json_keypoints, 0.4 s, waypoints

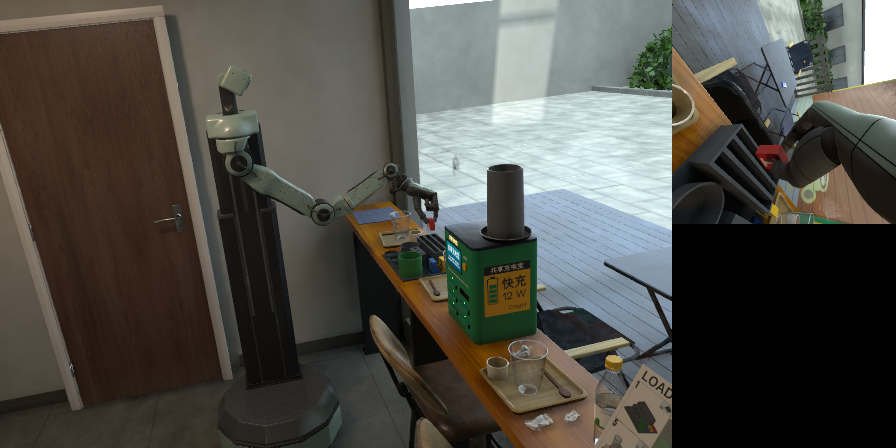R 180 753 149, 57 1 -82, 1 100 2, 6, tips 20 38 148, 21 73 150, 8 53 79, -14 51 70. Base. Camera 2298 30 881, -94 14 -31, 18 98 -11
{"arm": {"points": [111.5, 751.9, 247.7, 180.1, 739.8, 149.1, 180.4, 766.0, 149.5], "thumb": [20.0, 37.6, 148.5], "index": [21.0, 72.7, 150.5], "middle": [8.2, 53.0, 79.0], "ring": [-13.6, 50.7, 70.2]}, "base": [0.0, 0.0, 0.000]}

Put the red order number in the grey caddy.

{"arm": {"points": [108.3, 751.9, 248.1, 177.2, 742.9, 149.8, 177.4, 762.9, 150.1], "thumb": [20.7, 42.8, 147.4], "index": [21.7, 66.8, 148.7], "middle": [8.1, 53.1, 79.2], "ring": [-13.6, 50.6, 69.9]}, "base": [12.6, 0.0, 0.000]}
